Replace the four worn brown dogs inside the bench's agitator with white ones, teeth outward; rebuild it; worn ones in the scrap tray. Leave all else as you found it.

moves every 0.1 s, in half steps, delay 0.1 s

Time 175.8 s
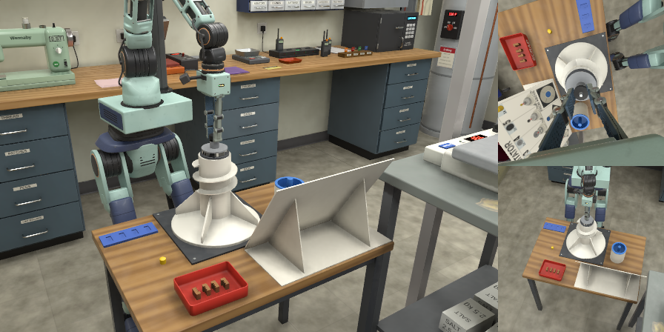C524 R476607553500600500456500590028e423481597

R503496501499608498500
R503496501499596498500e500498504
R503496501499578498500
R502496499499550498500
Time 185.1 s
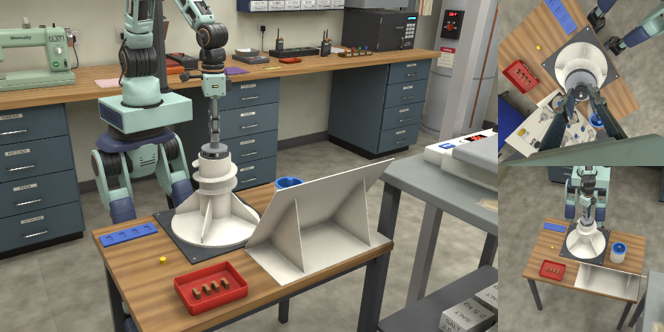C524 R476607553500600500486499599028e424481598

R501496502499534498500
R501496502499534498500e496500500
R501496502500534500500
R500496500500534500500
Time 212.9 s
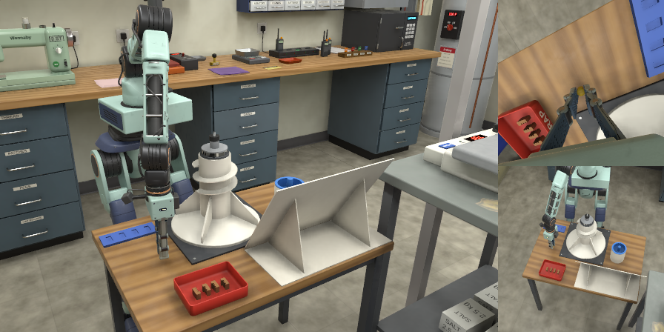C524 R443673502500600500463500593016e438527547

R520408533502482499500
R526408537503480501500
R530410542503480501500
R532412547501480502500
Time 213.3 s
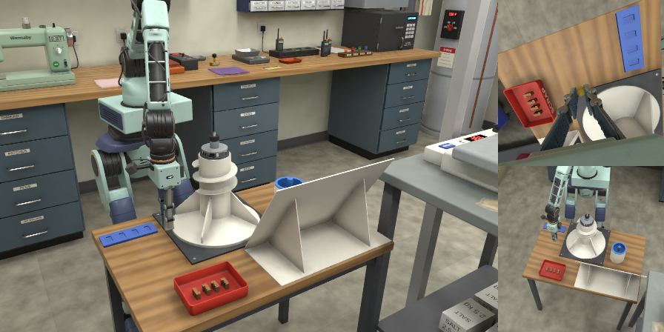C524 R447653509500600500451501587016e436511558

R534416551500480500500
R534416553502478499500
R537416554503478501500
R537420554503480501500
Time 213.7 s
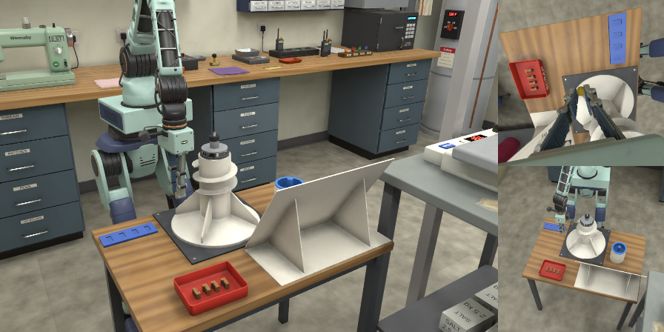C524 R454634520500600499438501578016e435496574

R538424556502480499500
R538424556502480499500
R540424557502480499500
R539426560503480501500
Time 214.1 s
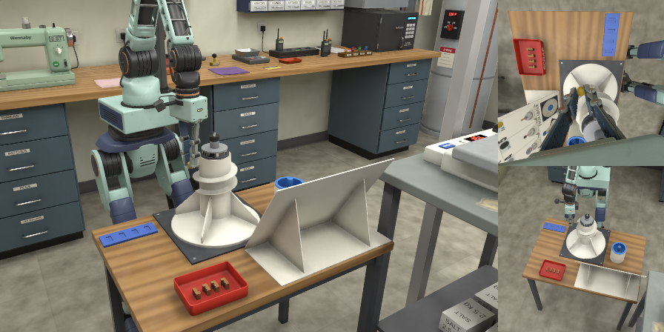C524 R462616532500600499426501567016e431486589

R542426561501480502500
R542430561500480500500
R539436560502482499500
R532452547502488499500
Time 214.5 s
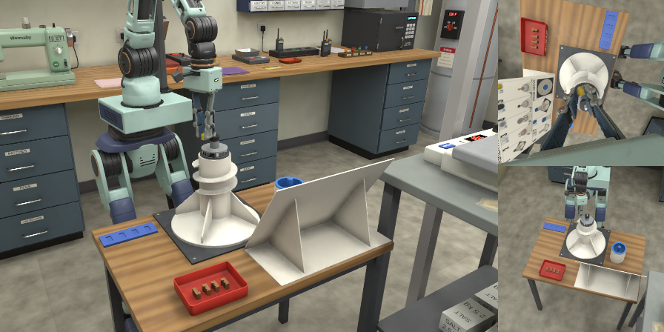C524 R471600546500600499417501555016e425480603

R524470533502492499500
R514498518
R505518507
R501526502
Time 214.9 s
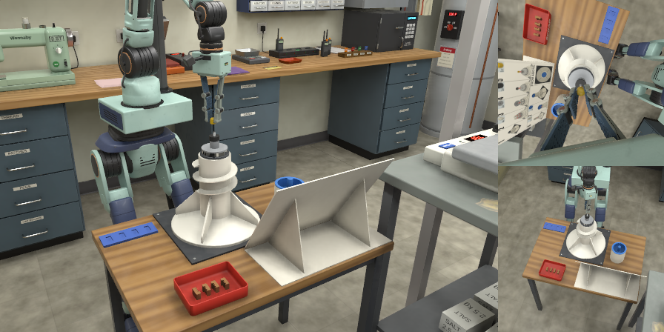C524 R476593554500600500413500549016e422479608

R500524500
R500516500
hold
hold
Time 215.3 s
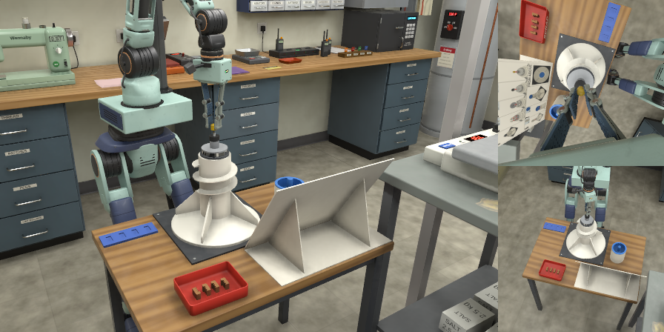C524 R476598554500600500413500549016e424480606

hold
hold
R501500497
R501504497
R499508498
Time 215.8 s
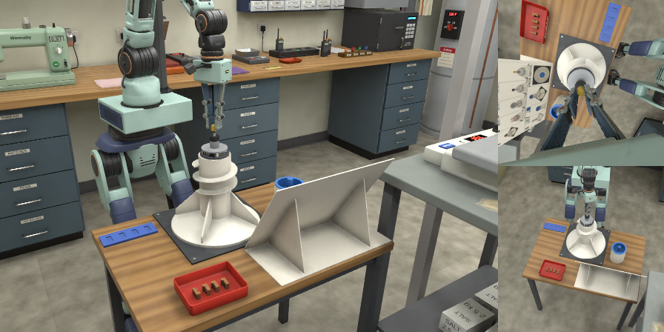C524 R476598553500600500413500549016e424480606

R500510500
R500512500
hold
R500504500
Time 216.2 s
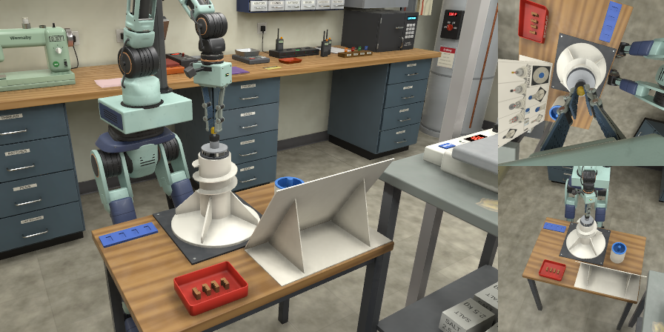C524 R476601553500600500413500549016e425480605

R500500500
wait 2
R500506500
R500512500
R500514500
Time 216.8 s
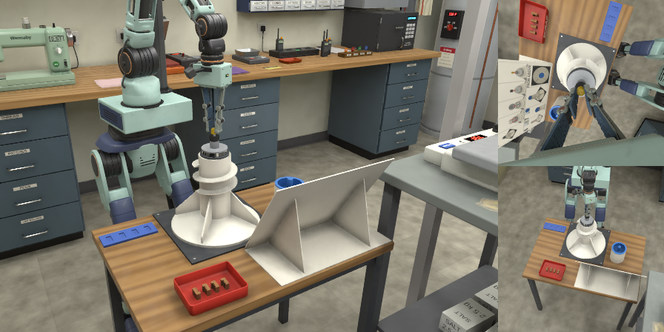C524 R476601553500600500413500549016e426480605

R500516500
R500522500
R500526500
hold
